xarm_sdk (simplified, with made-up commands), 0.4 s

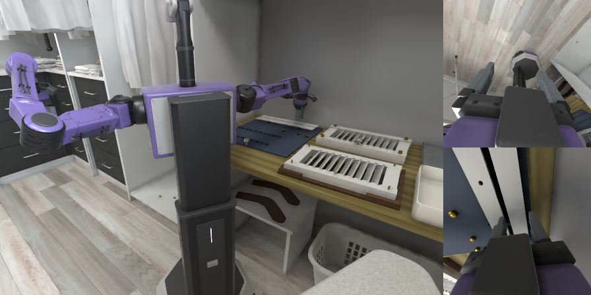R 358 -780 61, 0 0 -100, 50 -87 -1, 49. L 147 535 250, 0 0 -100, 77 -64 0, 94. Base. Camera -890 210 528, 86 -31 -40, -35 -94 -2
right.set_servo_cartesian([358.5, -780.1, 60.8, -179.6, 0.1, 29.7])
right.set_gripper_position(443)
left.set_servo_cartesian([147.3, 535.4, 250.3, -179.9, 0.2, 50.5])
left.set_gripper_position(850)
base.move(0.0, 0.0, 0.0)

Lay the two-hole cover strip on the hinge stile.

right.set_servo_cartesian([359.1, -780.8, 62.4, -180.0, 0.1, 29.6])
left.set_servo_cartesian([147.1, 535.6, 250.2, -179.9, 0.2, 50.5])
base.move(0.2, 0.0, 0.0)
